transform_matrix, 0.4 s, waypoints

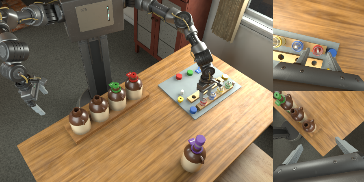R 602 -394 389, 6 25 -97, 97 -26 0, 110. L 689 483 107, 21 5 -98, 24 -97 0, 57. Base. Camera 1370 -266 1234, -60 26 -76, 39 92 0
right matrix: 0.248 0.967 0.065 0.602 0.934 -0.257 0.247 -0.394 0.256 -0.001 -0.967 0.389; gripper: 0.110
left matrix: 0.949 0.239 0.208 0.689 0.234 -0.971 0.048 0.483 0.213 0.003 -0.977 0.107; gripper: 0.057
base: 0.000 0.000 0.000

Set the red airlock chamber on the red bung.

right matrix: 0.248 0.967 0.064 0.602 0.934 -0.257 0.247 -0.394 0.256 -0.001 -0.967 0.389
left matrix: 0.951 0.238 0.199 0.689 0.233 -0.971 0.052 0.483 0.206 -0.003 -0.979 0.069
